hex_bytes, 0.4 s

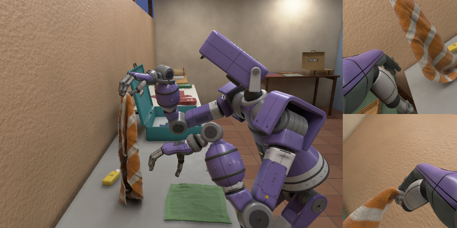R -184 199 961, -55 71 -44, -50 -70 -51, 0, tips 15 46 121, 19 60 126, 4 57 124, -13 53 122. L -32 440 802, -34 94 2, 94 34 -7, 80, tips 15 1 125, 21 -94 126, 4 -94 125, -12 -95 122. Base. Camera 683, -1 28 96, 100 2 0

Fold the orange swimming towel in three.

81A8F164273589B763FFF8008008008008008008008008008008008008008008008008008002AC800800800800800800800800800800800800800800800
